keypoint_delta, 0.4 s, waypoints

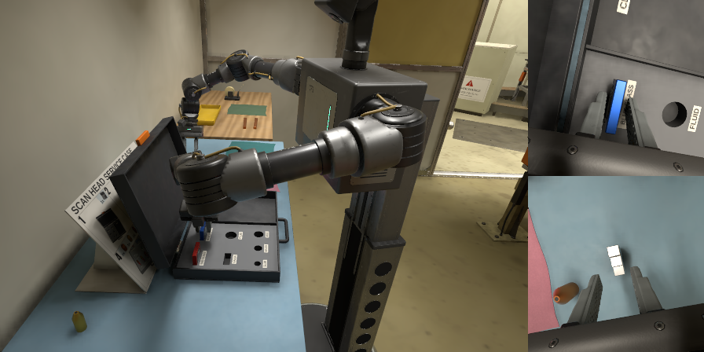R -312 602 1316, 0 94 -34, -100 0 -1, 37. L -173 642 826, 0 94 34, 100 0 -1, 25. Base. Camera 697, 2 47 88, 100 -3 0

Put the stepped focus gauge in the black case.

R500500500 L507436460506500509469500490 B500500500
